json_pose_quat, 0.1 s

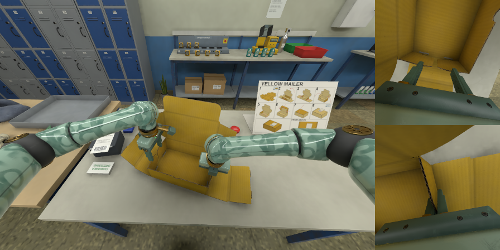R 447 -73 796, 13 -2 -99, -17 -99 0, 3. L 482 178 869, 0 0 -100, -98 22 0, 69. Base. Head 5 43. Camera 167 8 1324, 74 7 -67, 9 -100 0
{"right": {"position": [0.447, -0.073, 0.796], "rotation": [0.003, 0.994, -0.086, 0.067], "gripper": 0.003}, "left": {"position": [0.482, 0.178, 0.869], "rotation": [0.000, -0.625, 0.781, -0.002], "gripper": 0.069}, "base": [0.000, 0.000, 0.000], "head": [0.092, 0.742]}

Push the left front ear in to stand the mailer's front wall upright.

{"right": {"position": [0.450, -0.073, 0.795], "gripper": 0.005}, "left": {"position": [0.485, 0.178, 0.855], "rotation": [0.001, -0.626, 0.780, -0.002], "gripper": 0.071}}
